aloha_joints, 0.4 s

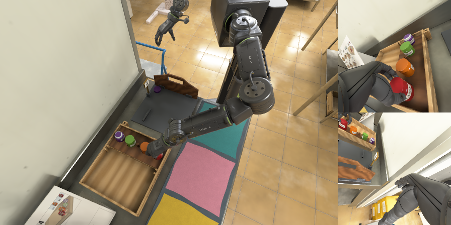R joints 138 13 -139 140 46 -43 123, 378 -29 223, 0 0 -100, 92 39 0, 81, tips 13 -10 103, 18 89 104, 3 90 105, -11 90 102, -24 88 86. L joints 80 89 -110 87 75 -24 22, 454 567 84, 1 1 -100, -98 -21 -1, 35, tips 15 -13 104, 21 -60 105, 4 -61 106, -9 -37 47, -18 -35 43. Torso joints 842. Base. Camera 381 839 857, 0 -53 -85, -100 5 -3
[1.388, 1.553, -1.911, 1.521, 1.315, -0.412, 0.387, 0.44, 0.015, -0.013, 0.104, 0.021, -0.060, 0.105, 0.004, -0.061, 0.106, -0.009, -0.037, 0.047, -0.018, -0.035, 0.043, 2.403, 0.220, -2.423, 2.451, 0.796, -0.751, 2.155, 1.00, 0.013, -0.010, 0.103, 0.018, 0.089, 0.104, 0.003, 0.090, 0.105, -0.011, 0.090, 0.102, -0.024, 0.088, 0.086, 0.842, 0.000, 0.000, 0.000]

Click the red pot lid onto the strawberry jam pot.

[1.374, 1.542, -1.919, 1.509, 1.310, -0.390, 0.398, 0.26, 0.014, -0.030, 0.102, 0.019, -0.053, 0.104, 0.005, -0.051, 0.103, -0.009, -0.037, 0.046, -0.018, -0.034, 0.043, 2.402, 0.220, -2.423, 2.452, 0.795, -0.752, 2.156, 1.00, 0.013, -0.010, 0.103, 0.018, 0.089, 0.104, 0.003, 0.090, 0.105, -0.011, 0.090, 0.102, -0.024, 0.088, 0.086, 0.842, 0.000, 0.000, 0.000]
